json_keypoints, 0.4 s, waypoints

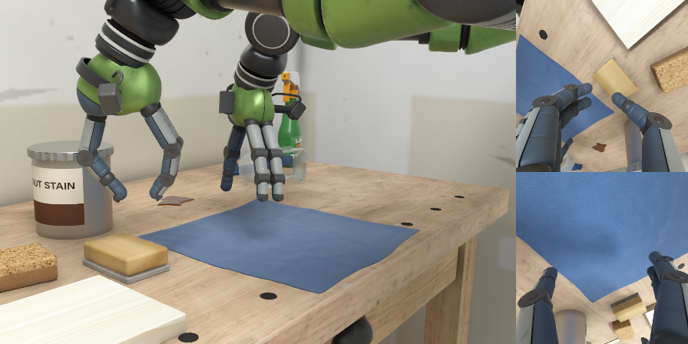R 595 -22 70, -7 14 -99, -90 42 12, 126, tips 0 -75 146, 12 74 147, -12 74 147. L 592 181 104, -4 -16 -99, 78 62 -13, 28, tips 0 23 145, 12 -22 146, -12 -22 146. Camera 94 594 247, 60 -77 -19, -79 -62 2
{"right": {"points": [603.5, -37.8, 188.8, 660.7, -52.5, 61.3, 529.6, 9.4, 79.0], "thumb": [0.0, -74.9, 145.6], "index": [11.5, 73.6, 146.7], "middle": [-11.5, 73.7, 146.7]}, "left": {"points": [596.5, 200.5, 222.4, 610.3, 195.7, 101.0, 573.3, 166.4, 107.3], "thumb": [0.0, 22.7, 145.3], "index": [11.5, -22.0, 146.3], "middle": [-11.5, -22.0, 146.3]}}

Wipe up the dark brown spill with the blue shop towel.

{"right": {"points": [596.0, -20.2, 195.1, 667.5, -32.5, 74.8, 523.6, -7.3, 75.4], "middle": [-11.5, 73.6, 146.8]}, "left": {"points": [584.1, 200.7, 229.8, 605.7, 210.8, 109.8, 562.2, 190.6, 109.9], "thumb": [0.0, 23.0, 145.3], "index": [11.5, -22.2, 146.0], "middle": [-11.5, -22.2, 146.0]}}
